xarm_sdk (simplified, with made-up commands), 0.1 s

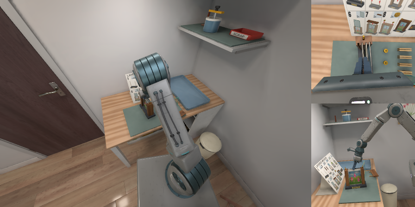R 635 140 190, 37 14 -92, 37 -93 1, 3. Camera 1 139 810, 66 -9 -74, -14 -99 0
arm.set_servo_cartesian([635.2, 140.1, 190.5, 179.6, -23.2, 22.1])
arm.set_gripper_position(27)

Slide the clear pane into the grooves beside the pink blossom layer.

arm.set_servo_cartesian([635.2, 139.6, 190.3, 179.6, -23.1, 22.1])
arm.set_gripper_position(52)
